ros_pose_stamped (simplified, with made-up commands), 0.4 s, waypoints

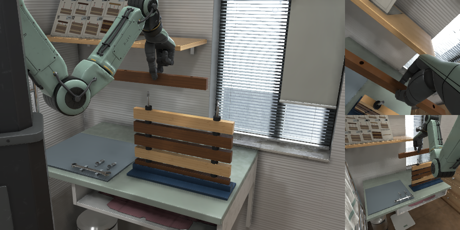R 351 -501 1111, 0 0 -100, 70 -72 0, 6, tips 19 37 149, 22 71 150, 9 54 76, -13 52 68. Base. Camera -745 -151 1342, 89 -33 -31, -34 -94 1
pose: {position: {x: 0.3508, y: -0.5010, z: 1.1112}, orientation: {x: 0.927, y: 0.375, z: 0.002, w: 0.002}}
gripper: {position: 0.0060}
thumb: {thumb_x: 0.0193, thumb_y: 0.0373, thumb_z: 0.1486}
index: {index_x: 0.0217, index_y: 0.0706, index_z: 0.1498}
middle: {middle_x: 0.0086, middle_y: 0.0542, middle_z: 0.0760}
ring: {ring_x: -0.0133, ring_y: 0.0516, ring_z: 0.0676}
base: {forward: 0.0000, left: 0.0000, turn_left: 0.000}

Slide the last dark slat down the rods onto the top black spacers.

pose: {position: {x: 0.2776, y: -0.5515, z: 1.1112}, orientation: {x: 0.930, y: 0.367, z: -0.003, w: 0.001}}
gripper: {position: 0.0000}
thumb: {thumb_x: 0.0214, thumb_y: 0.0539, thumb_z: 0.1438}
index: {index_x: 0.0242, index_y: 0.0548, index_z: 0.1443}
middle: {middle_x: 0.0086, middle_y: 0.0543, middle_z: 0.0761}
ring: {ring_x: -0.0133, ring_y: 0.0517, ring_z: 0.0676}
base: {forward: 0.0000, left: 0.0001, turn_left: -0.001}
